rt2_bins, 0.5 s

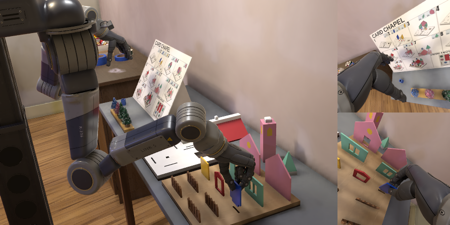R 400 -378 77, 0 0 -100, 100 0 0, 0, tips 15 39 125, 23 54 126, 6 54 126, -10 41 58, -22 41 53. L 331 469 224, 0 0 -100, -91 -43 0, 96, tips 15 12 123, 21 -106 124, 4 -106 125, -13 -107 122, -28 -104 102. Base. Camera -2 -1113 635, 29 88 -39, 93 -35 -9

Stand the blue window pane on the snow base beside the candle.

0 106 164 156 130 127 161 255 128 128 128 128 128 128 128 128 128 128 128 128 128 128 128 128 128 128 128 128 128 0 128 128 128 128 128 128 128 128 128 128 128 128 128 128 128 128 128 128
